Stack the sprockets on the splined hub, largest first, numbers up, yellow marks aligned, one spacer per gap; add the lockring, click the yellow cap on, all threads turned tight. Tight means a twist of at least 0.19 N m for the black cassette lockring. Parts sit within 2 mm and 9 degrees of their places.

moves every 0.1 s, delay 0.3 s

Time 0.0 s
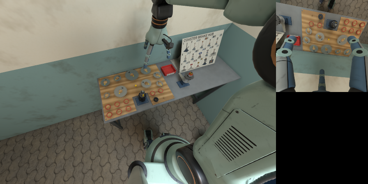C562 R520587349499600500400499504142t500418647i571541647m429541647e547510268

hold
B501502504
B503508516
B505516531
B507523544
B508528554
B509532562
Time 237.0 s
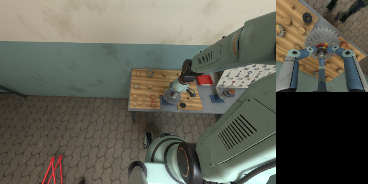C562 R563643322501600500400501493036t500473646i522513646m478513646e557511270

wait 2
R500494500t500489500i510506500m490505500
R499488501
R497482505500501500500
R494480512500503500500
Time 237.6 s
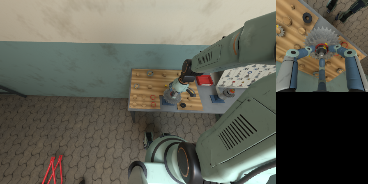C562 R563643322501600500400501493043t500470647i525515646m474515647e557511270

R488486528500509500500m499501500
R481494543500515500500
R477500551500517500500
R476502551501517500500
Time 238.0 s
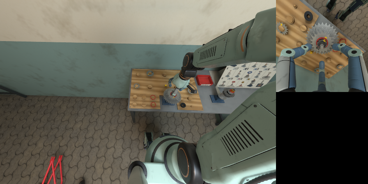C562 R561635326501600500400501497065t500460647i535520646m465520647e556509266

R477504550501517501500
R477506550501518501500
R477509550501518501500
R477511549501517501500
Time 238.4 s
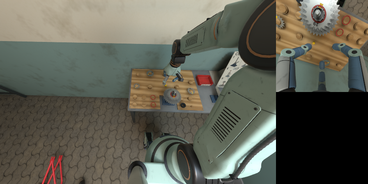C562 R551635347502600500402502522065t500460647i535520646m465520647e554515279

R478515548501517501500
R478519547501517501500
R480525544501517500500
R481531541501518500500
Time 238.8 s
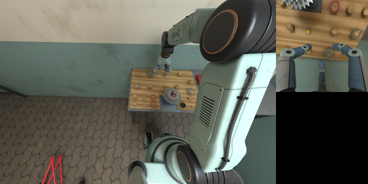C562 R541639369500600499412501547065t500460647i535520646m465520647e550526295

R485540534502518501500
R490544525502516501500
R494540514502511501500
R498531506501506500500
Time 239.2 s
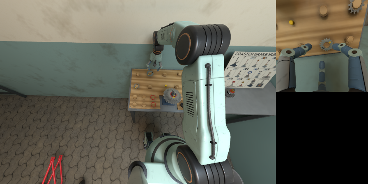C562 R532650387500600499427501568065t500460647i535520646m465520647e545544310

R500521501501502500500
R500514500
R500507500
hold
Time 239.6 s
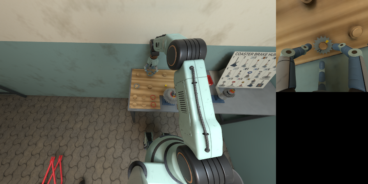C562 R530666392500600499437501578065t500460647i535520646m465520647e543559318

hold
hold
R498505499
R496510498
R497512499
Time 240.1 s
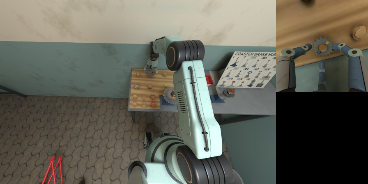C562 R530669392500600500437500578065t500460647i535520646m465520647e543561319

R499509500
R500506500
hold
hold
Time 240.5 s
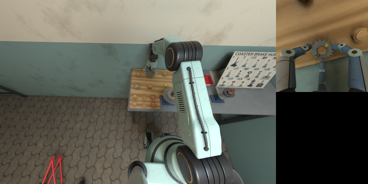C562 R529672392500600500437500578065t500460647i535520646m465520647e542562319

Rt500506500i495497500m505497500
Ri491495500m509495500
Rt500502500m505497500
Rt500498500i496497500m505497500
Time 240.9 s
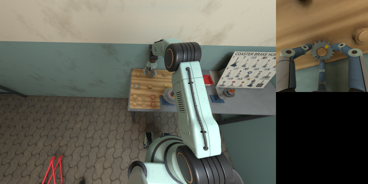C562 R529674392500600500437500578065t500460647i535520646m465520647e542563320

Rt500503499i497499499m503498499
Rt500508499i493497498m508496498
hold
Rt500506499i493497498
hold
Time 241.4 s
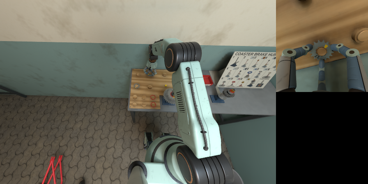C562 R529673392500600500437500578055t500464647i531517647m469517647e542563319

hold
R500501500t500507498i491495497m509495497
R500500500m510495497
R500498500
R500494500
R500487500
R500479498500499500500
R502465494500494500500
R506454488500488500500
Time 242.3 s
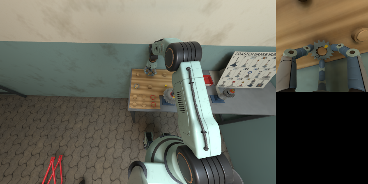C562 R529672392500600500437500578054t500466647i531518647m470517647e542562319

R511452479500485500500
R514457471499484500500
R517464464499484500500
R520470459499484500500
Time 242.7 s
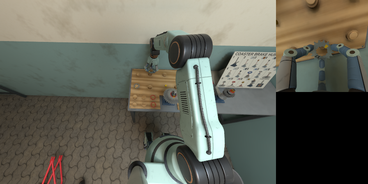C562 R530658389500600501430499572054t500466647i531518647m470517647e543552314

R522476455499484500500
R523481453499483500500
R524485452499484499500
R524488451499484499500
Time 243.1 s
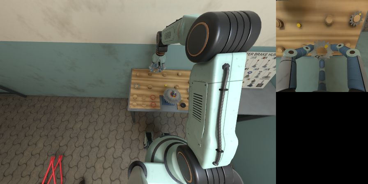C562 R537642374499600501415499553054t500466647i531518647m470517647e548533301

R524492451499484500500
R524494450499483500500
R525496450499483499500
R524498451499484499500
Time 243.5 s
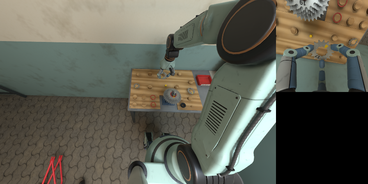C562 R547635354499600501405499531054t500466647i531518647m470517647e552519285

R522505454499485500500
R519512461499487500500
R512517477499492499500
R504518492
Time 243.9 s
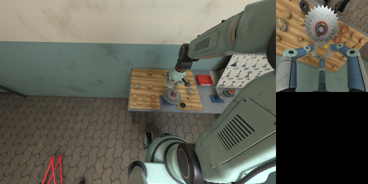C562 R558633333499600501400499507054t500466647i531518647m470517647e556510269

R500514500
R500507501500500500500
hold
hold
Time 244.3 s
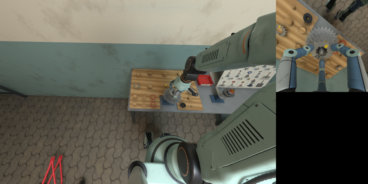C562 R563639322499600501400499494054t500466647i531518647m470517647e557509267

R500500500
hold
hold
R500501500
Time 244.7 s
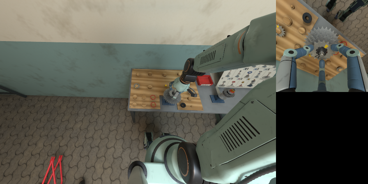C562 R563641322499600501400499494054t500466647i531518647m470517647e557510268

R500502500
R500502500
R500502500
hold
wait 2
